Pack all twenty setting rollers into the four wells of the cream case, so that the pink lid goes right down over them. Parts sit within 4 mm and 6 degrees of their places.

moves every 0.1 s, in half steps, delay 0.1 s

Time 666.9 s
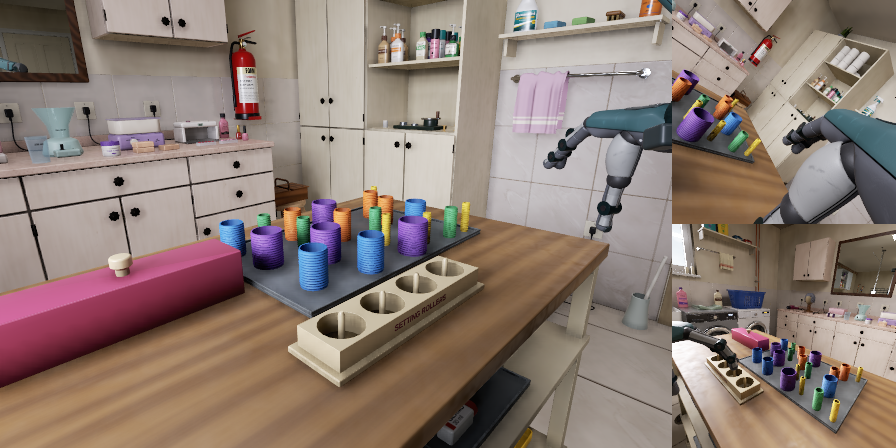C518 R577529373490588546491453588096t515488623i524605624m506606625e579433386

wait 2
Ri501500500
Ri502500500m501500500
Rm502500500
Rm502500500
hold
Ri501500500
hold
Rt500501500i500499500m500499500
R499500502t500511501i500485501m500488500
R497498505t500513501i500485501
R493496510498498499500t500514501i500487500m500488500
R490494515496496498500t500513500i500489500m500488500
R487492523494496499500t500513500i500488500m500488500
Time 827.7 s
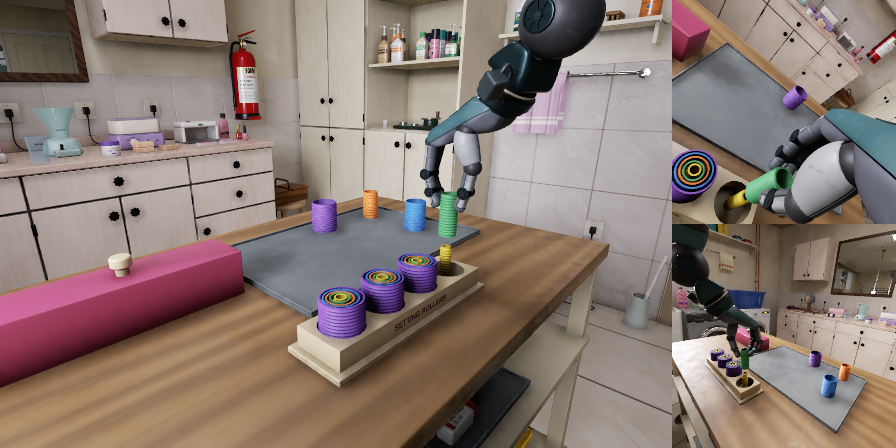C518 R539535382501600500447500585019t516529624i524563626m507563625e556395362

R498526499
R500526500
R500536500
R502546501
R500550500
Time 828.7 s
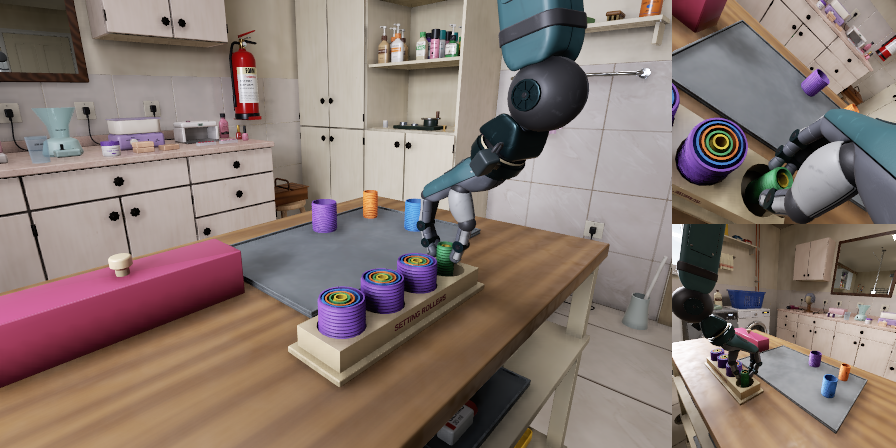C518 R539553382502600500446501584020t515529624i524563626m506563625e550412370

Rt500497500i500504500m501503500
Rt500495500i500506500m500505500
Rt500494500i500508500m500507500
Rt500497500i500505500m500505500
hold
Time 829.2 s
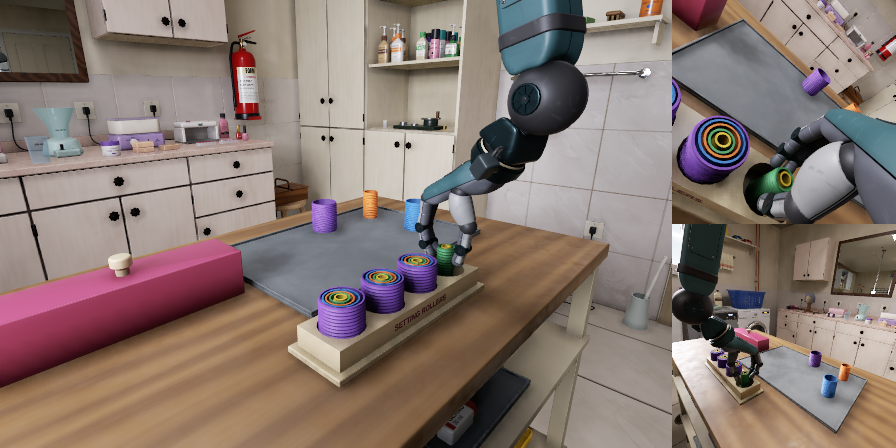C518 R539553382502600500446501584030t515523625i524569626m507569625e550413370

hold
hold
R502488501
R502474501t500496500i500504500m500504500
R500454504
R497442512500502500500
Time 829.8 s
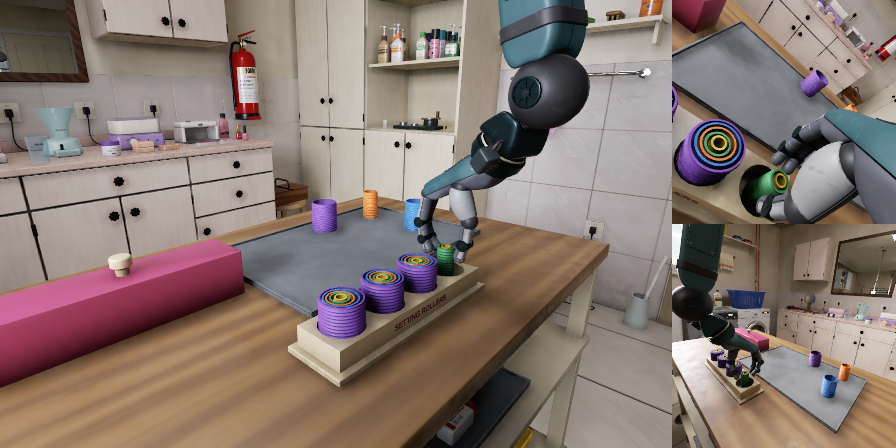C518 R539550382502600500446501584038t515521625i524573626m507574625e551408368

R492448540500504500500t500498500
R487466569500508500500
R482484593500510500500
R480494601500510500500
R481498606500508500500
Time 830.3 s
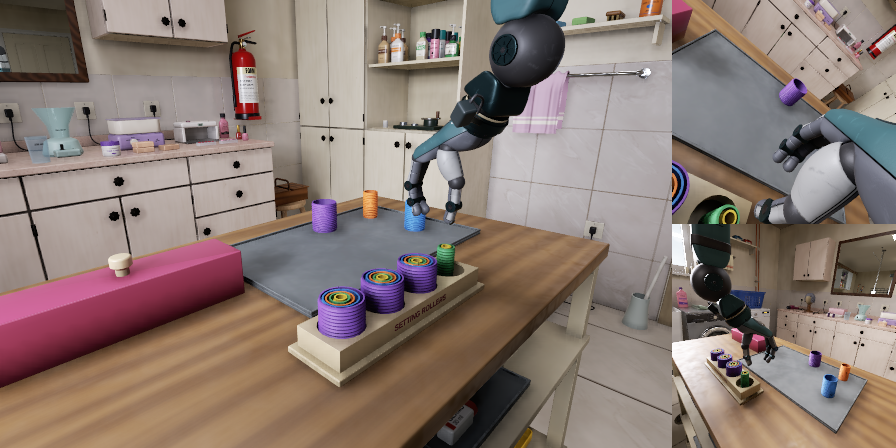C518 R535541398501600500450501587042t515518625i524575626m507575625e557400367

R481500606500508500500
R480500608502508501500
R480498608502508501500
R481498606502506501500
R481498606502506501500
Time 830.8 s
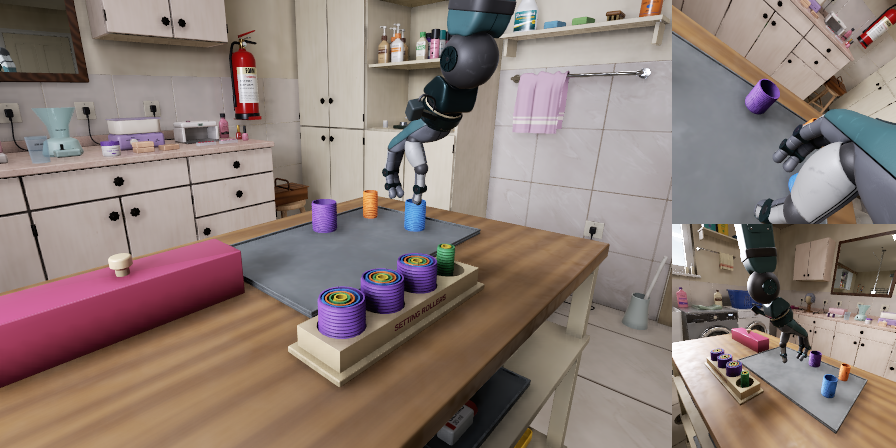C518 R529540425501600499456501590042t515518625i524575626m507575625e559407372

R480500608502506501500
R480500608502506501500
R481500606
R481498604502504501500
R482500602502504501500
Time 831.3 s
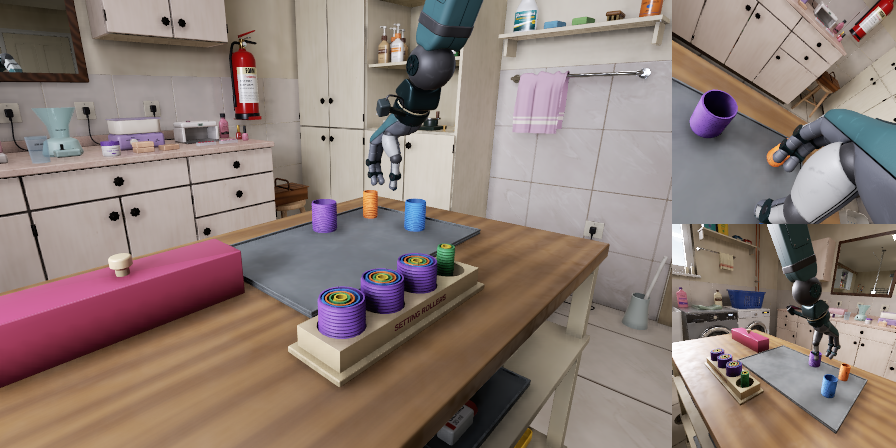C518 R524541453501600500460501592042t515518625i524575626m507575625e560420378

R482504598502504501500
R485512577
R489516555502502501500
R495516529
R499512511
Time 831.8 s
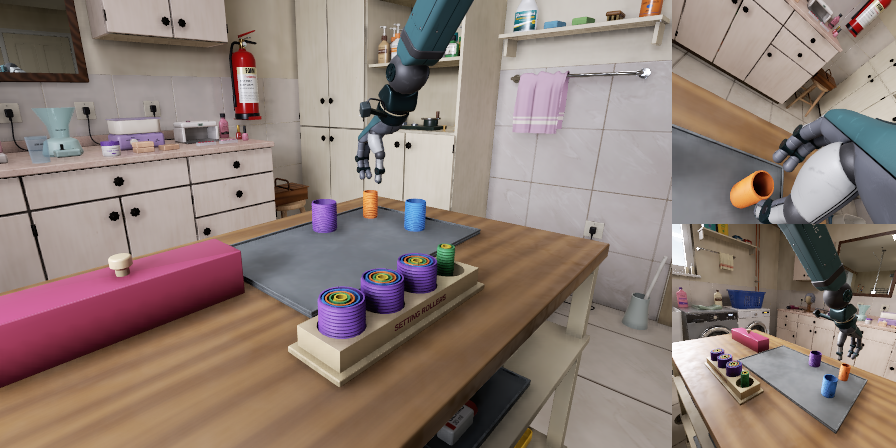C518 R520543472501600499463501593042t515518625i524575626m507575625e560437382

hold
hold
hold
R498508499
R499518497
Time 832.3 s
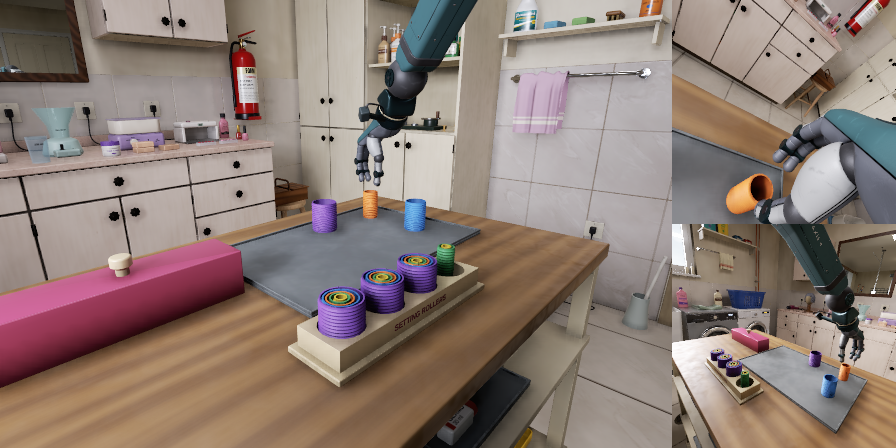C518 R520544473500600500463500593042t515518625i524575626m507575625e560438382

R501528498
R500532500
R500534500
R500530500t500506500i500494500m500495500
R501522498
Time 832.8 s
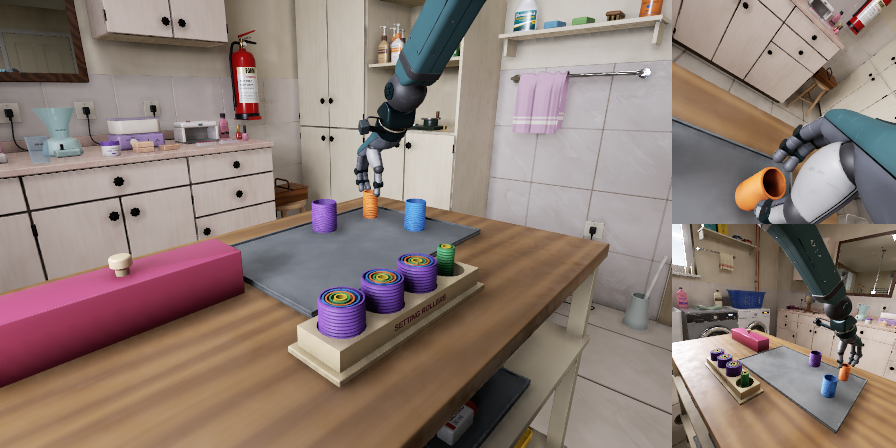C518 R520551473500600500463500593042t515518625i524575626m507575625e560444382

R500512500t500506500i500494500m500494500
R500506500t500505500i500493500m500494500
Rt500504500i500493500m500494500
Rt500502499i500498499m500499499
Rt501506499i499498499m499498499
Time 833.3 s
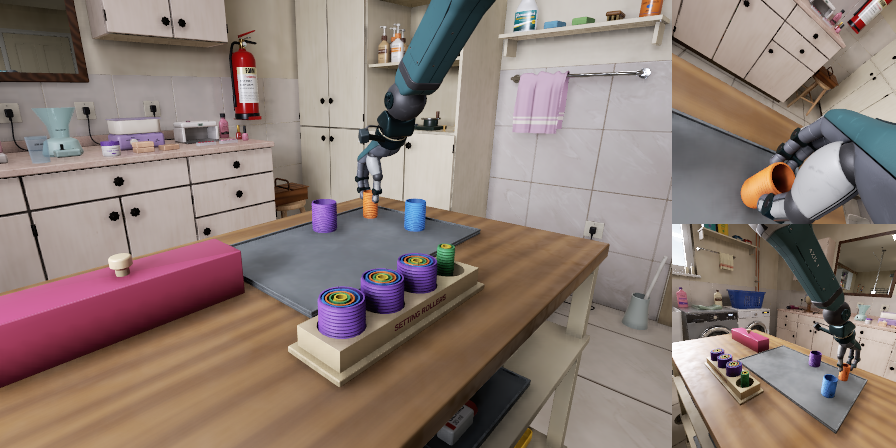C518 R520554473500600500463500593029t515524625i524566626m507568626e560447382

Rt501510498i499497499m499497499
R500500500t501509498i499496499m500497499
R500498500t501509498i499494499m500495499
R500488500
R500476500t500508498
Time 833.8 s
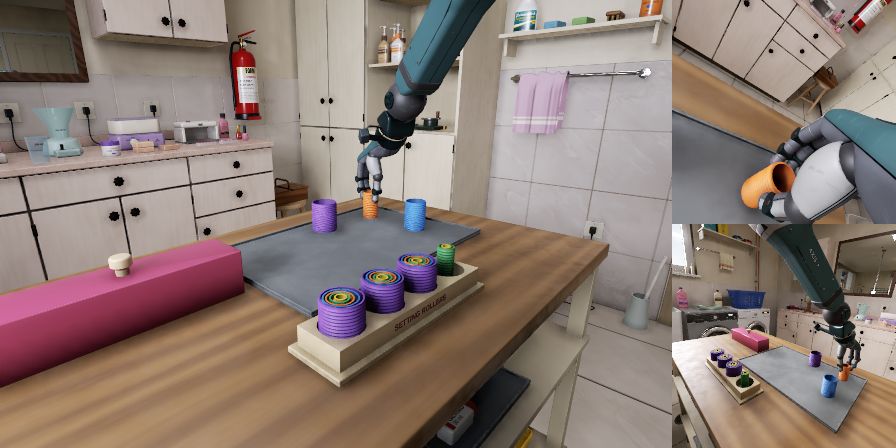C518 R520554473500600500463500593028t515525624i524567626m506569626e560447382

R500452500
R501434494
R503422479
R508424460
R514438434500498500500
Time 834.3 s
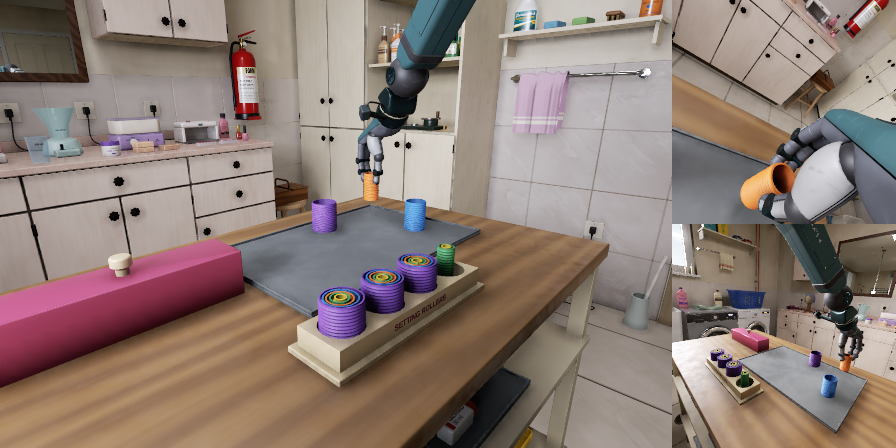C518 R520539470500600500463499593028t515524624i524566626m506568626e560427380

R518456411
R519476394498496499500
R520490388498496499500
R522500384498496499500
R522502384498496499500
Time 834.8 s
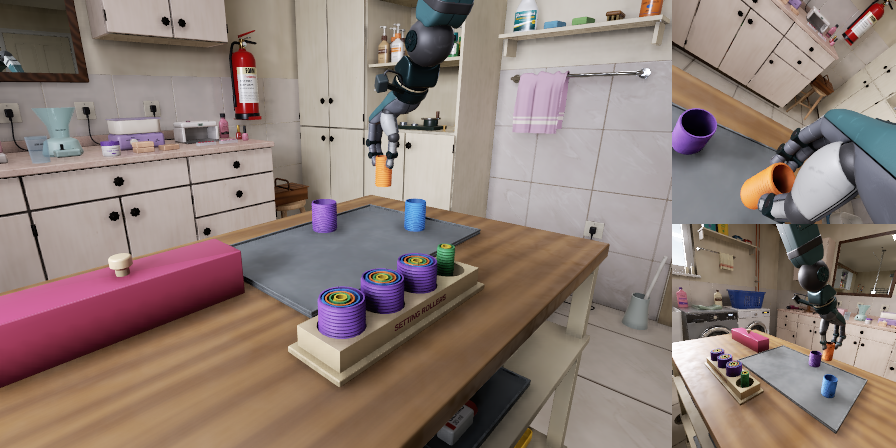C518 R526531445500600501460499592028t515524624i524566626m506568626e561405372

R522502384498494499500
R522502384498494499500
R520502383498494499500
R519502385498494499500
R521502386498492499500
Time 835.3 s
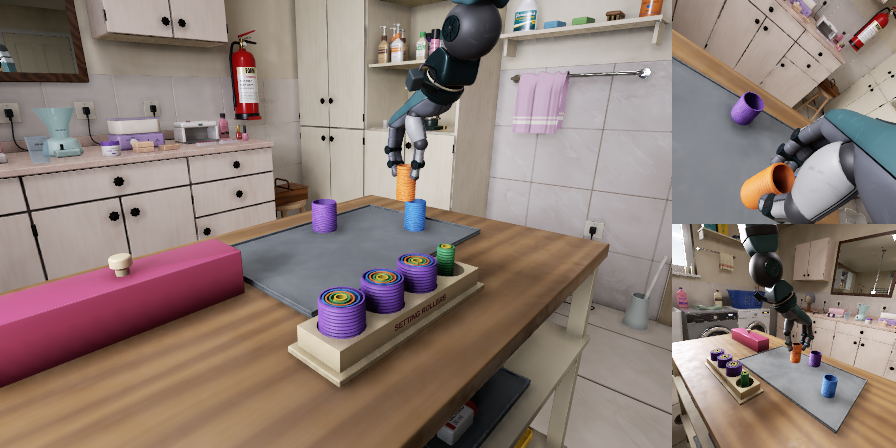C518 R531531419500600501456499590028t515524624i524566626m506568626e561396366

R521502386498492499500
R519502390498492499500
R519502396498492499500
R515506417498494499500
R509508440498494499500
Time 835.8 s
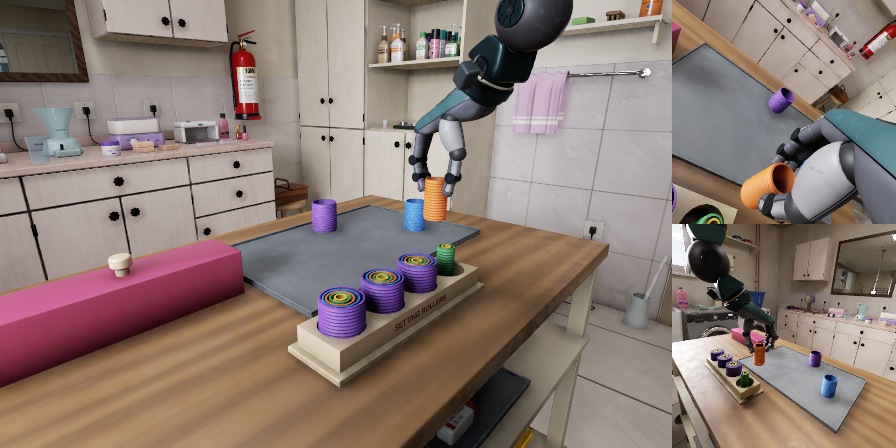C518 R538531388500600501450499586028t515524624i524566626m506568626e558391359

R503510466
R500510487
R499506497
hold
hold
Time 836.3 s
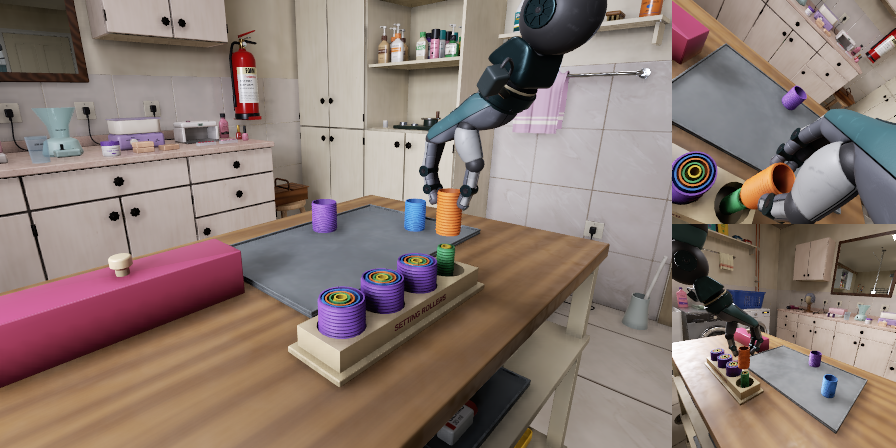C518 R539533382500600500448500585028t515524624i524566626m506568626e557392360

R500508500502498501500
R498518499
R498526499503496499500
R498528499503496499500
R501526498
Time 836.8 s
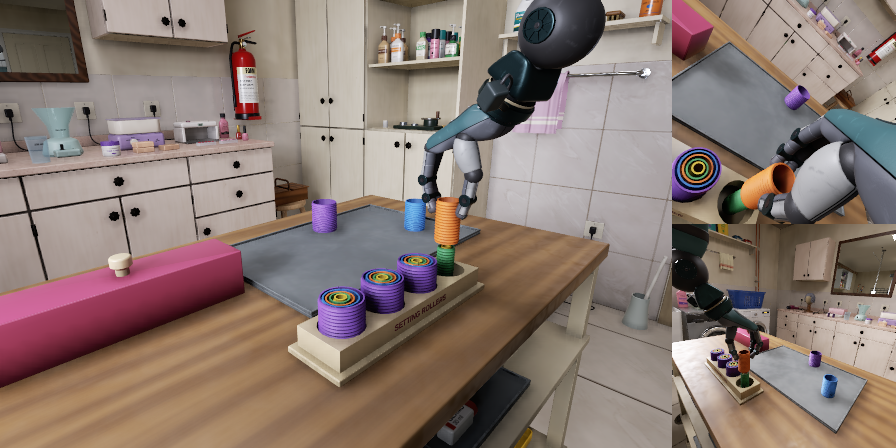C518 R538538382501600502446499584028t515524624i524566626m506568626e554397363

R500526500
R502536501
R501546503502500501500
R499552502
R500548500
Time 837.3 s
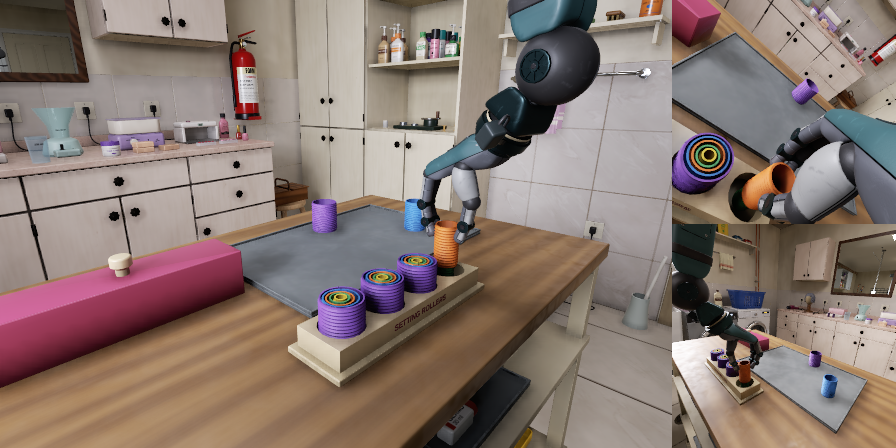C518 R538548382500600503446498584028t515524624i524566626m506568626e551408368

R500536500
R500524500t501506499i500497499m500497499
R501514498t500502500i500499500m500499500
Rt500499500i500501500m500501500
Rt500497500i500503500m500503500
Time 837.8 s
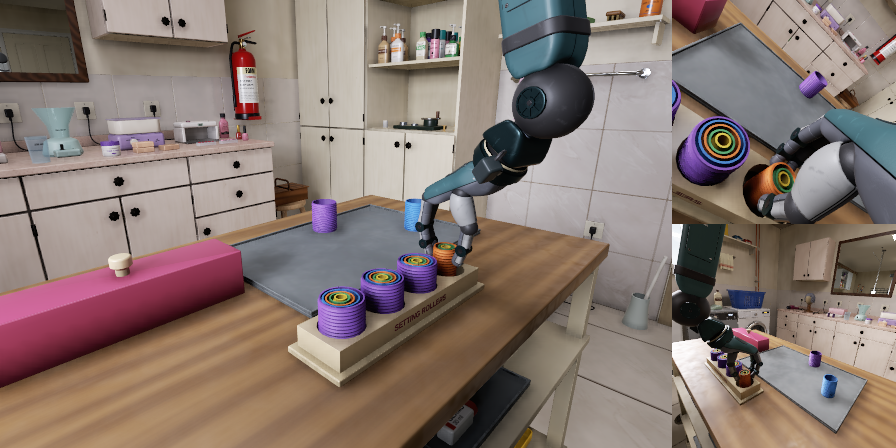C518 R538553382500600503446498584029t514524624i524567626m506569626e550414371

Rt500495500i500505500m500505500
Rt500493500i500509500m500508500
Rt501496500i500507500m500505500
Rt501499500i500503499m500502499
hold
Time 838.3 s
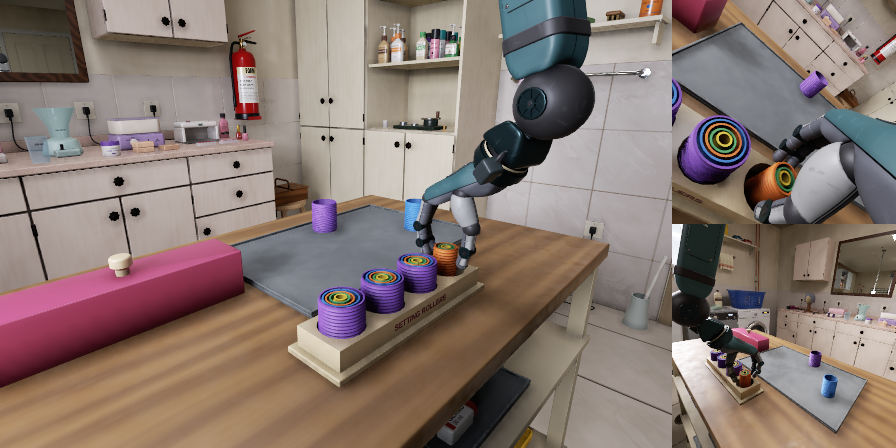C518 R539554382500600503446498584043t515518624i524575625m506576625e550414371

hold
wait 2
R500488500
R499474502
R501456503
R502444510498502499500t500495500i500505500m500504500
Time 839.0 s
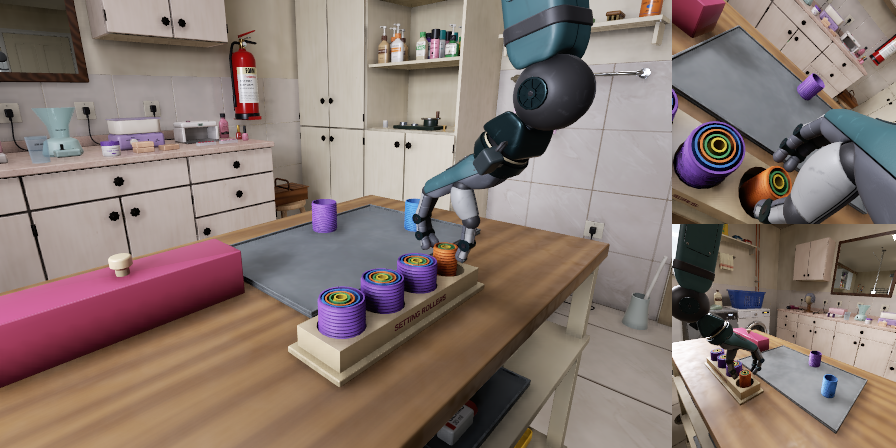C518 R538549382500600503446498584042t515518624i524575625m506576625e551409369

R502448537498506499500
R503464568500510500500
R504482590500514500500t500499500
R505492602497516501500m500501500
R507498607498514499500
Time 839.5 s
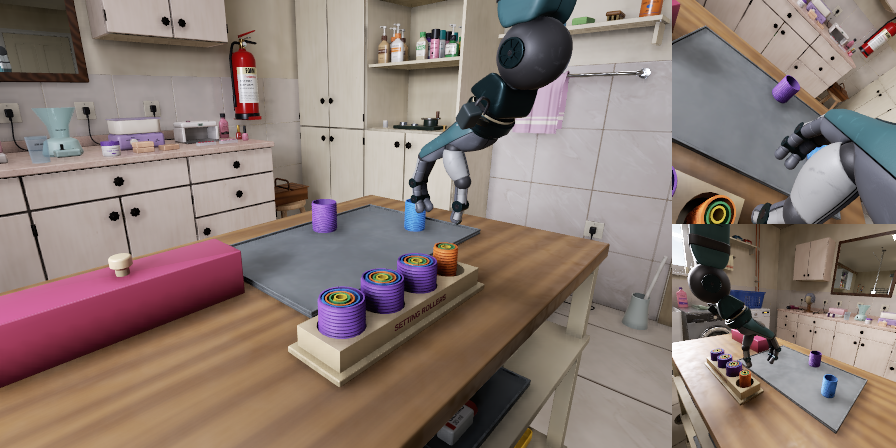C518 R539541399500600501454499589051t515514624i524580625m506580625e559400368

R508498608500514500500
R509498606500512500500
R507498605500512500500
R507500605500510500500
R507500605502510501500
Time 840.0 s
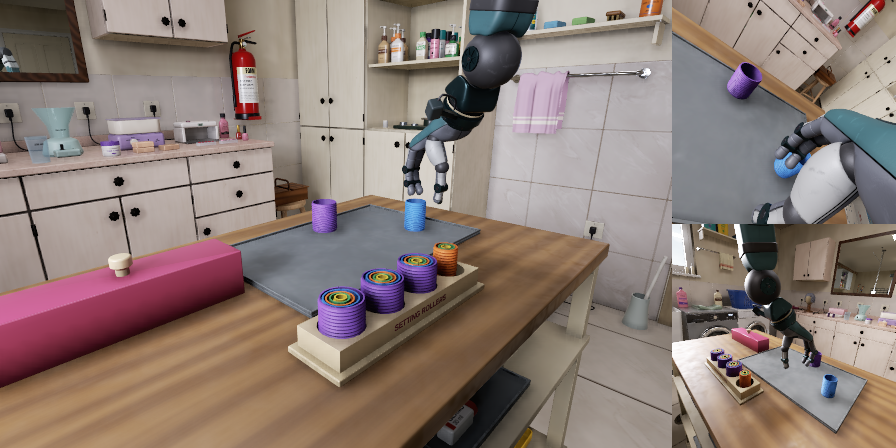C518 R540540427500600500464500593051t515514624i524580625m506580625e565405373

R506502603500510500500
R507504596500508500500
R506510576500506500500
R505516551502504501500
R503514526
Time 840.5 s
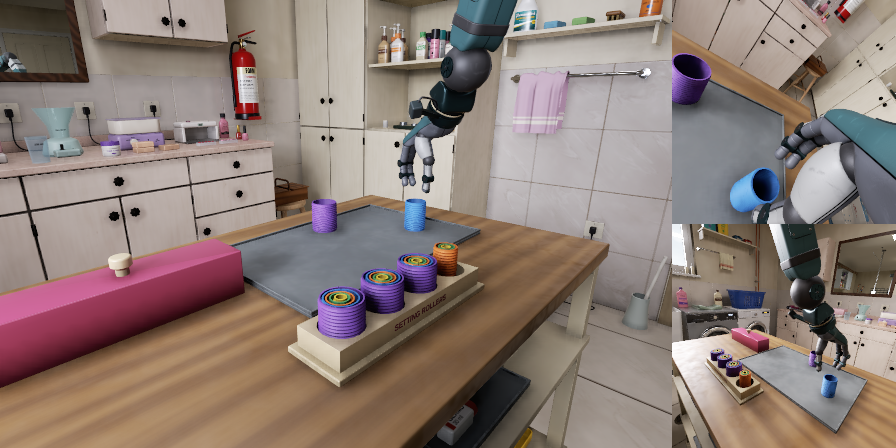C518 R541542447500600499470501595051t515514624i524580625m506580625e567413378

R502510510
hold
hold
hold
R501508498
R501518498
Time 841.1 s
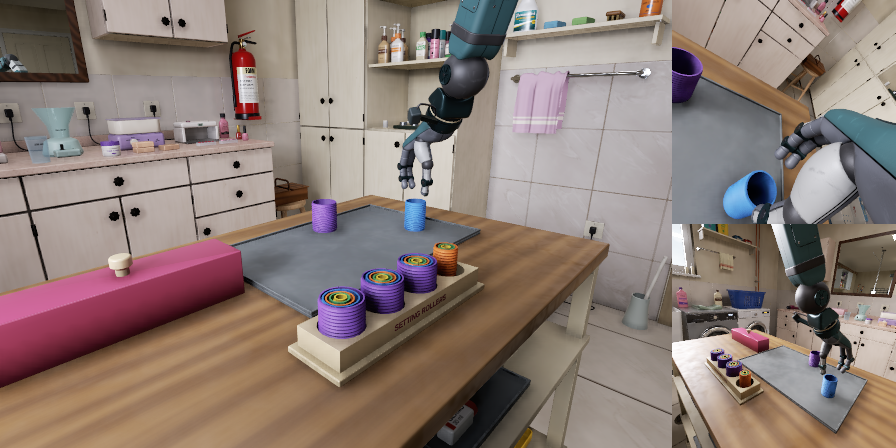C518 R541544450500600500470500595051t515514624i524580625m506580625e567416380

R500528500
R500534500
R498534499
R499532497t500505500i500495500m500495500
R500520500
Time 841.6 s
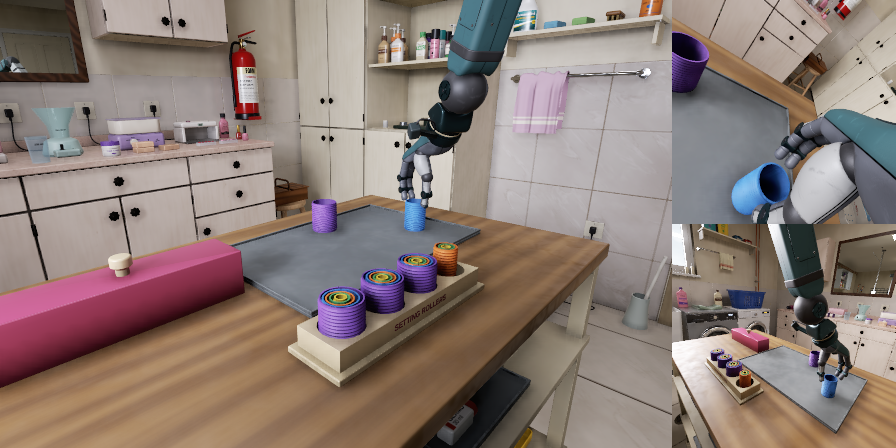C518 R541552449500600500470500595051t515514624i524580625m506580625e566423382

R502512501t500505500i500495500m500495500
R500504500t500504500i500496500m500495500
Rt500504500i500496500m500495500
R500500500t500499500i500496500m500495500
Rt500502500i499500500m500499500
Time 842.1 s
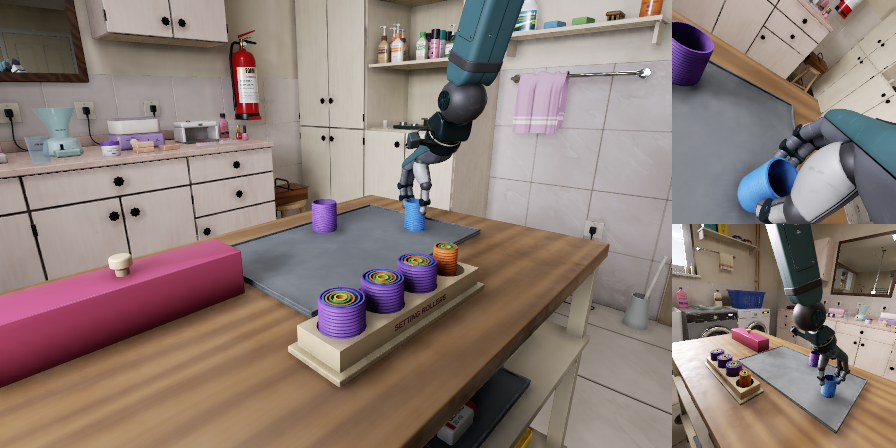C518 R541554449500600500470500595039t515519625i524573625m506573625e566424382

Rt500507499i499499500m500499499
Rt501510498m500499499
R500498500i500498500m500497499
R500490500t500508499i500496499m500495499
R500476500t500507499i500495499
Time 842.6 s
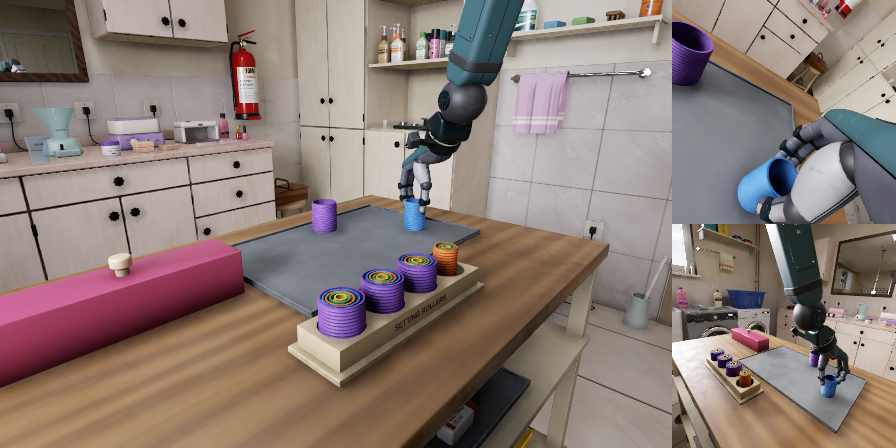C518 R541554449500600500470500595038t516521624i524574626m506573625e566424382

R501454498
R500434496
R499422479
R497424459498498499500
R496438434498494499500
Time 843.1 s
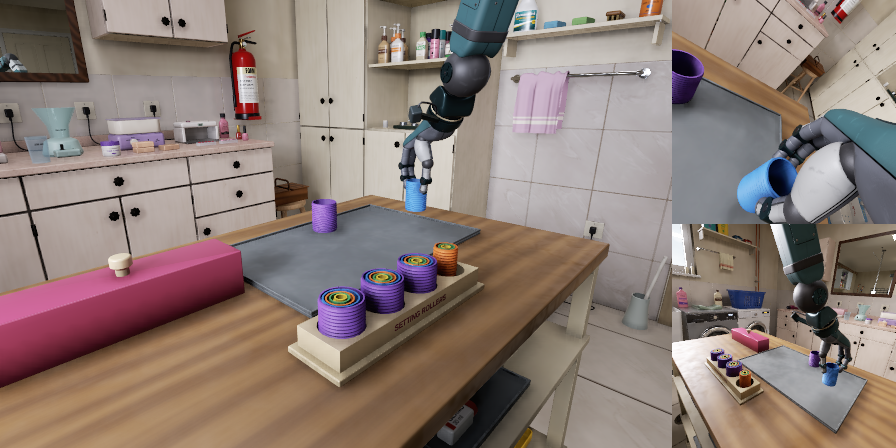C518 R541539447500600500470499595037t515520624i524573625m506572625e567409376

R496456412498494499500
R494476395500492500500
R493490388500490500500
R492498386498490499500
R492500386498490499500
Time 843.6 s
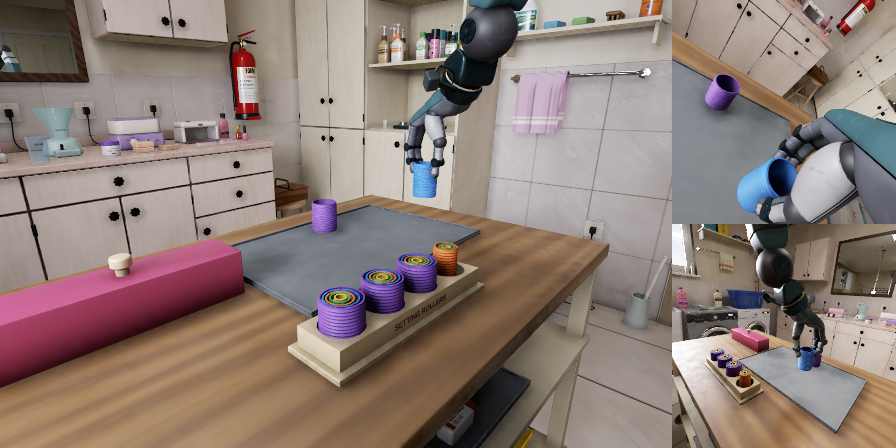C518 R540531422500600501463499593037t515520624i524573625m506572625e566395367

R493502384498488499500
R491502383498486499500
R492502387498486499500
R492502396499486502500
R493506417499488502500
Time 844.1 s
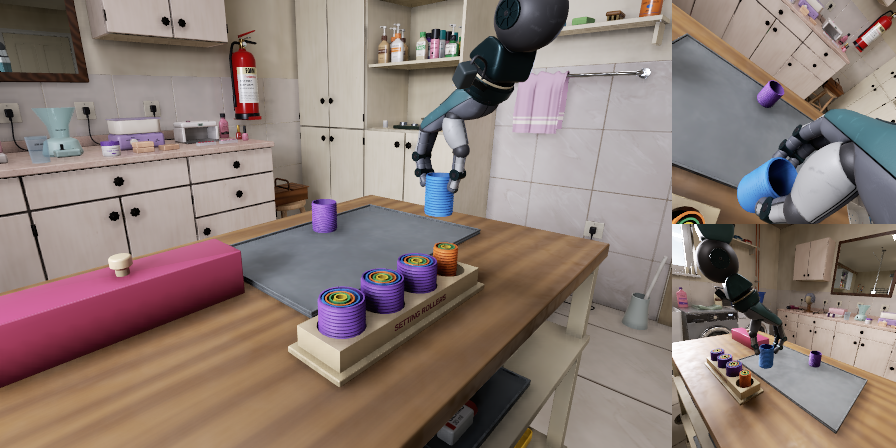C518 R539531393500600500453500588037t515520624i524573625m506572625e560391360

R493508439498492499500
R496510467498494499500
R498510486
hold
hold
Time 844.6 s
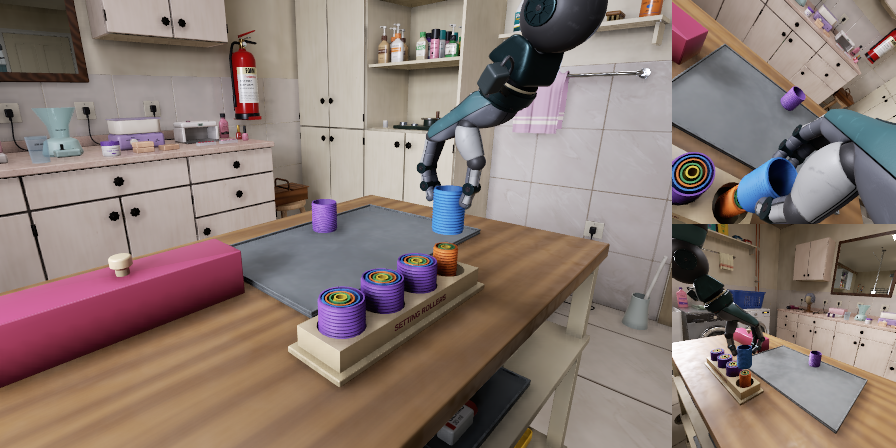C518 R539533382500600500448500585037t515520624i524573625m506572625e557392360

hold
R500508500
R500518500
R499526502502498501500
R500528500
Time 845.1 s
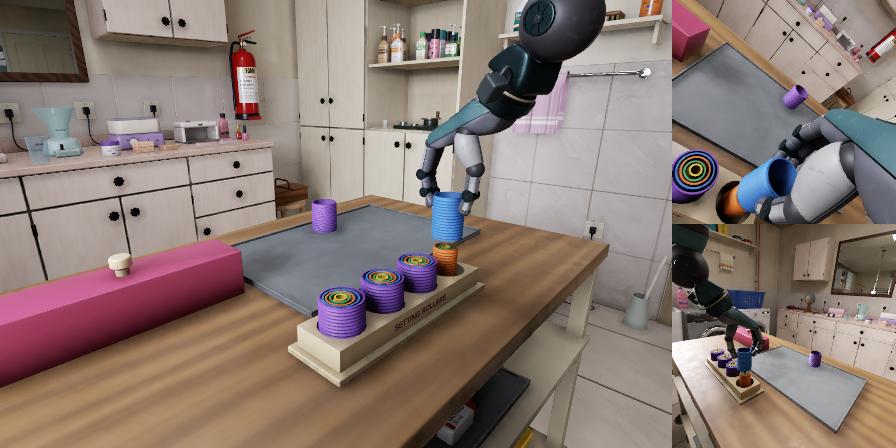C518 R539536382500600501447500585037t515520624i524573625m506572625e555395362

R500528500
R500526500502500501500
R500534500
R500546500
R500552500
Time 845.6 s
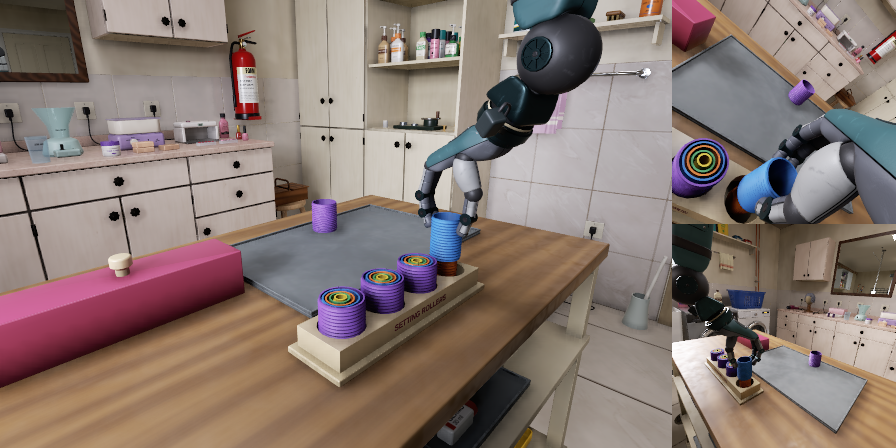C518 R539545382500600502447498585037t515520624i524573625m506572625e552405367

R500550500
R500536500
R500524500t499506499i500497499m500497499
R501512498t500502500i500499500m500499500
Rt500499500i500501500m500501500
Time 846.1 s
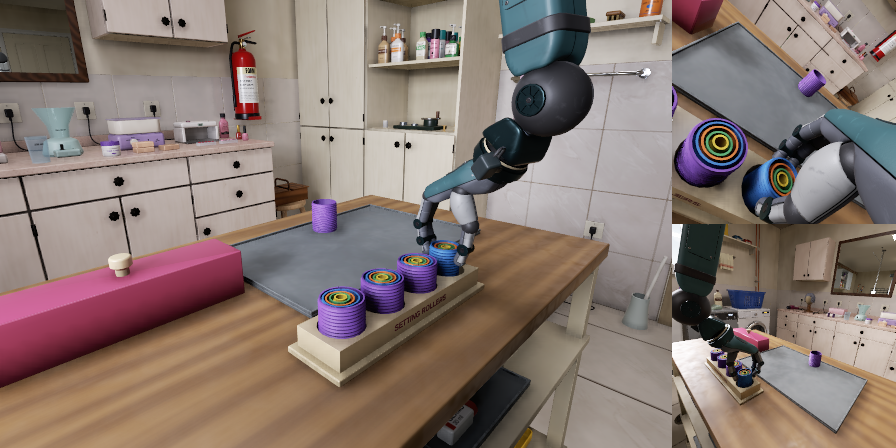C518 R539553382500600502447498585038t515520624i524573625m506573625e550413370

Rt500497500i500503500m500503500
Rt500495500i500505500m500505500
Rt500494500i500506500m500507500
Rt500496500m500504500
Rm500502500
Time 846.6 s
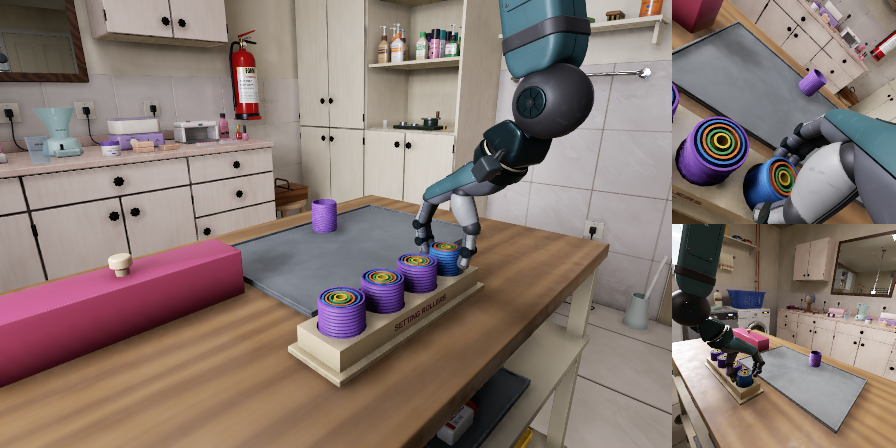C518 R539553382500600502447498585050t515514624i524579625m507579625e550414371

hold
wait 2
R500488500
R500474500t500496500i500504500m500505500
R498454504
R495442511
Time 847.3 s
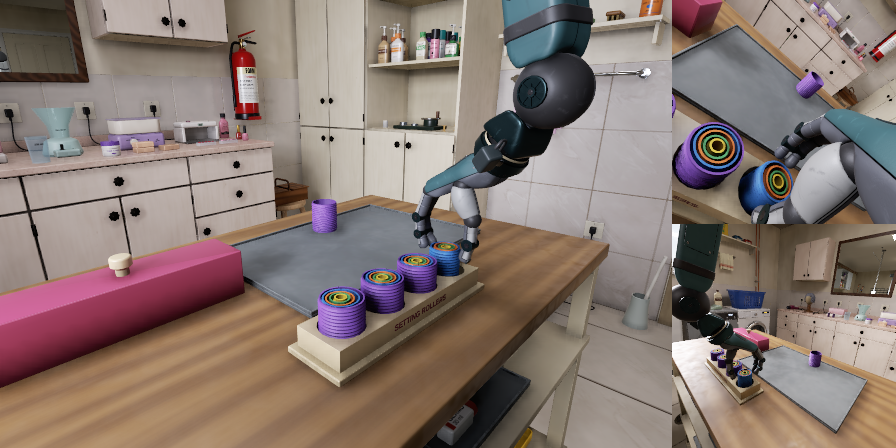C518 R538548382500600502447498585057t515511624i524583625m507584625e551409369

R478448536m500501500
R460466561
R446484581498500499500
R442494590
R441498591
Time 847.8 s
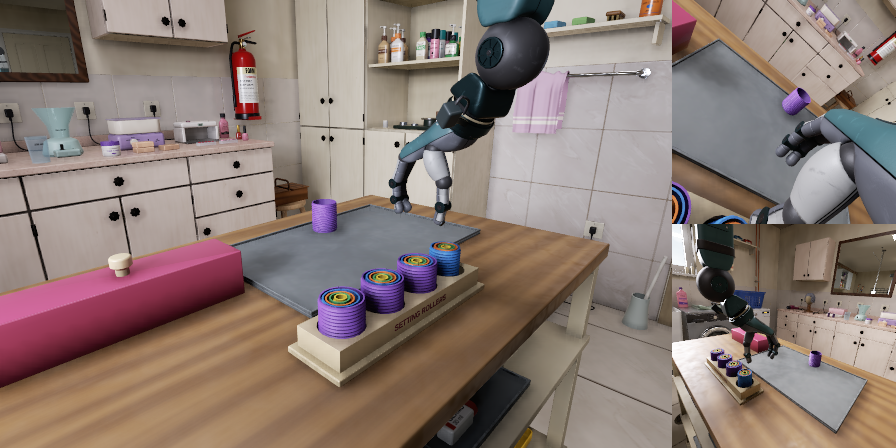C518 R530541396500600501447499585060t515510624i524584625m507585625e553401365

R441498591
R441498591500500500500
R443500592
R443500592
R441500591
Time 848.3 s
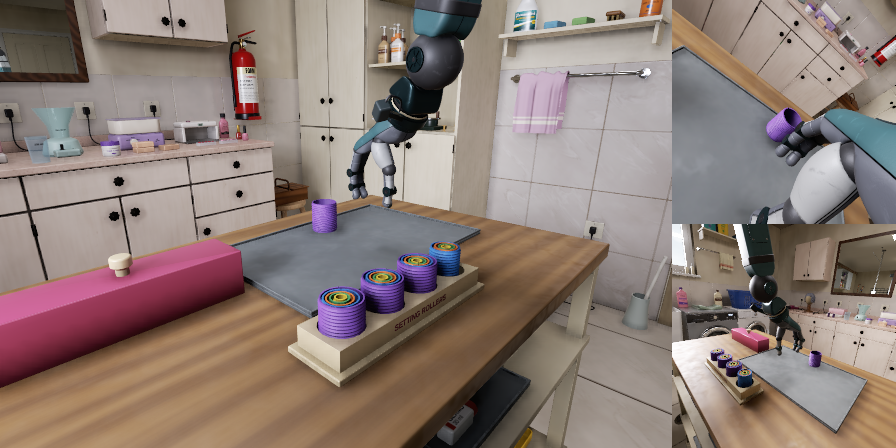C518 R513541422500600500447500585060t515510624i524584625m507585625e551408368

R441500591
R442500590
R444500589
R447502583500500500500
R457510568
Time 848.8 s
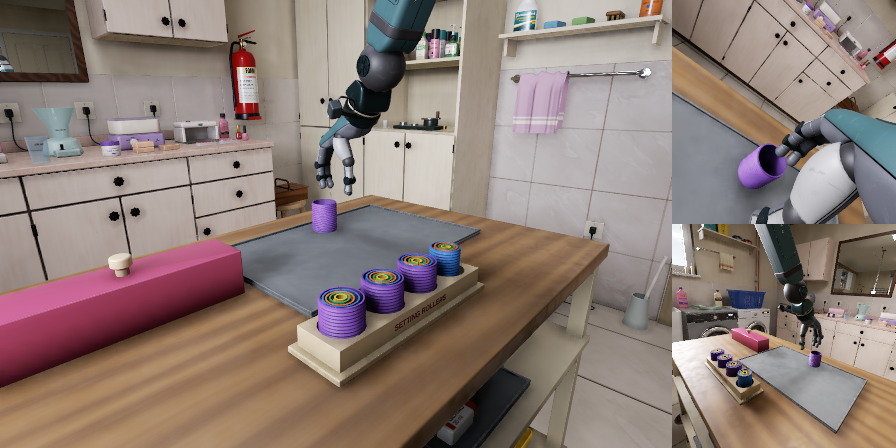C518 R498541445500600499447501585060t515510624i524584625m507585625e548422373

R471516548
R486516524
R496512509
hold
hold
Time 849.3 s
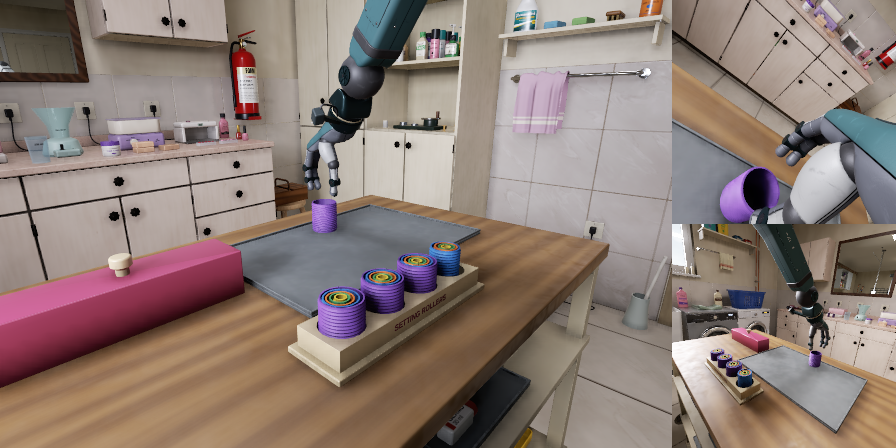C518 R494544451500600499447501585060t515510624i524584625m507585625e546431374

hold
R500510500
R501518498
R501528498
R501532498
R500534500
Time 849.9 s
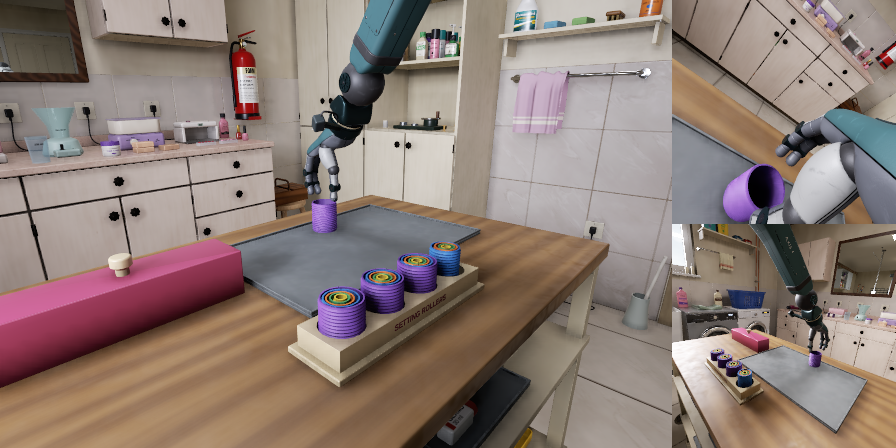C518 R494548451500600500447501585060t515510624i524584625m507585625e546435375

R500532500t500505500i500494500m500495500
R500522500
R500512500t500505500i500495500m500495500
R500504500502500501500t500504500i500495500m500495500
Rt500504500i500495500m500495500
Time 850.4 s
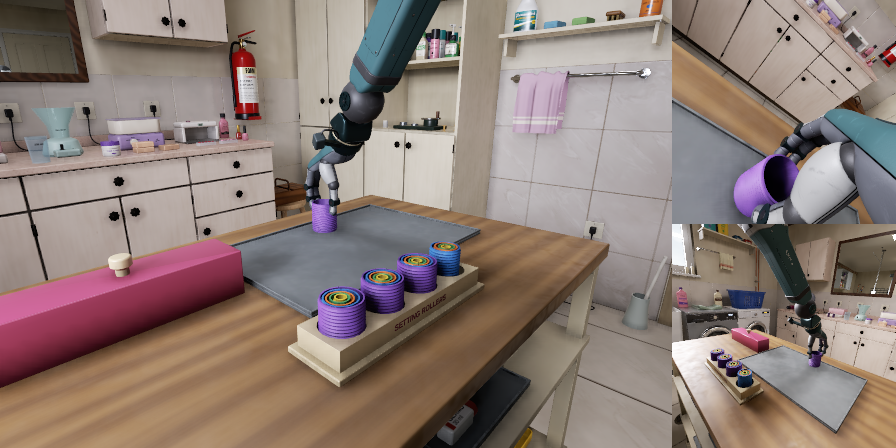C518 R494554451500600500447500585050t515514624i524578625m507579625e546440375

R500500500t500499500i499500500m500499500
Rt501504500i499499500m500499500
Rt501509499i499498500m500497499
Ri500497500
R500498500i500495500m500495499
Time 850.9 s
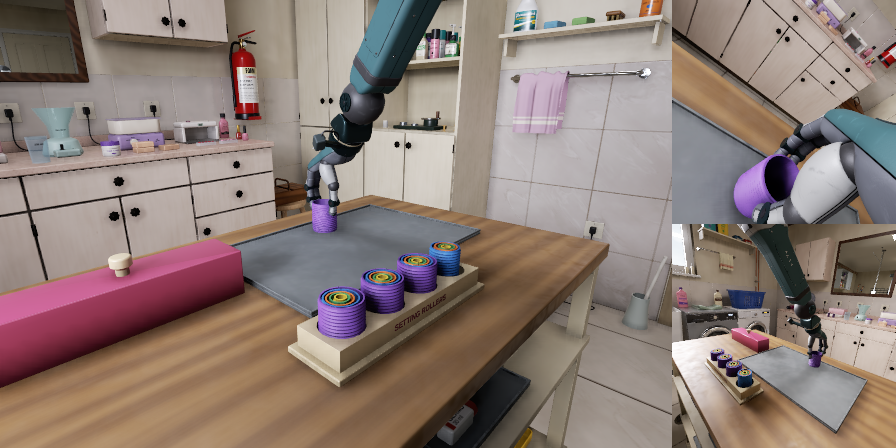C518 R494554451500600500447500585047t515515624i524577625m507578625e546440375

R500490500t500508499
R500478500
R500458500
R501440498
R508428488
